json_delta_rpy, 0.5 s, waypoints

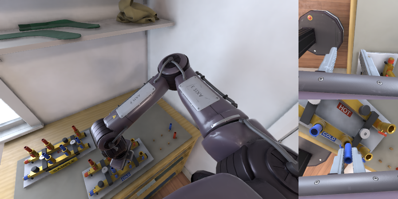R 390 -100 160, 12 -14 -98, 63 -75 19, 14. L 308 197 184, 0 0 -100, 100 -4 0, 46. Base. Camera 125 -48 764, 61 -43 -67, -57 -82 0

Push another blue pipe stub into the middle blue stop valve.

{"right": {"position": {"x": 0.2, "y": 1.3, "z": -8.7}, "rotation": {"roll": -0.1, "pitch": 0.0, "yaw": 0.0}, "grip": 0.00}, "left": {"position": {"x": -0.2, "y": 1.4, "z": -0.2}}, "base": {"forward": 0.0, "left": 0.1, "turn_left": 0.0}}
